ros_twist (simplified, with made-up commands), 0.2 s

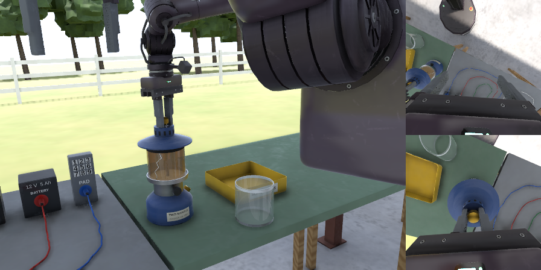R 571 -61 274, 0 0 -100, -5 100 0, 23. L 403 263 467, 0 0 -100, 0 100 0, 110. Base. Camera -54 536 452, 62 -75 -25, -78 -63 -4

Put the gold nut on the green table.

right_twist: {linear: {x: -0.002, y: -0.004, z: 0.001}, angular: {x: 0.00, y: 0.01, z: 1.90}}
right_gripper: {position: 0.013}
left_twist: {linear: {x: -0.002, y: -0.001, z: 0.001}, angular: {x: 0.00, y: 0.00, z: 0.00}}
left_gripper: {position: 0.110}
cmd_vel: {linear: {x: 0.000, y: 0.000}, angular: {z: 0.00}}
